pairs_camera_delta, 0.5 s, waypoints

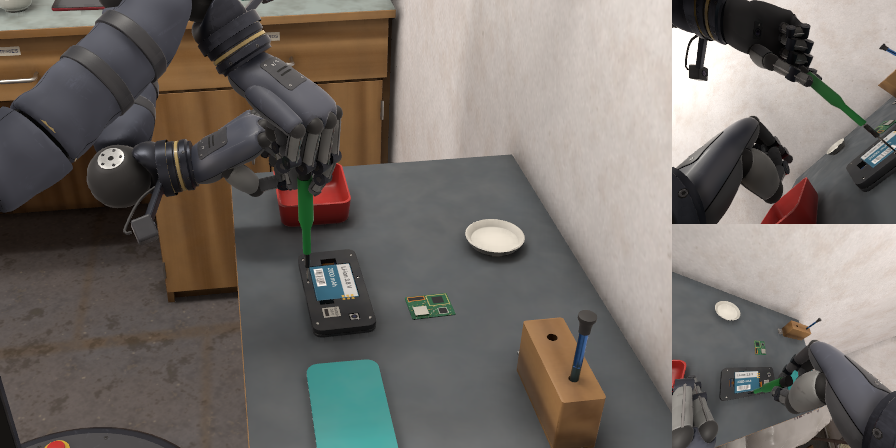R -33 -44 905, 0 87 50, 90 22 -37, 3, tips 17 34 124, 16 59 125, 6 45 63, -10 43 56, -22 42 50. L -30 -58 1036, 85 30 43, -50 68 53, 0, tips 21 -44 80, 18 -48 125, 6 -43 74, -10 -40 67, -22 -39 60. Base. Camera 1489, -1 -83 -56

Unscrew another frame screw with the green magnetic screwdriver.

R: position x=+0 y=+2 z=+2 grip=-3 thumb thumb_x=+2 thumb_y=+19 thumb_z=-7 index index_x=+4 index_y=-19 index_z=-8 middle middle_x=+0 middle_y=+0 middle_z=+0 ring ring_x=+0 ring_y=-1 ring_z=+0 little little_x=+0 little_y=+0 little_z=+0 | L: position x=+0 y=+0 z=+0 thumb thumb_x=+0 thumb_y=+0 thumb_z=-1 index index_x=+0 index_y=+0 index_z=+0 middle middle_x=+0 middle_y=+0 middle_z=+0 ring ring_x=+0 ring_y=+0 ring_z=+0 little little_x=+0 little_y=+0 little_z=+0 | base forward=+0 left=+0 turn_left=+0.0
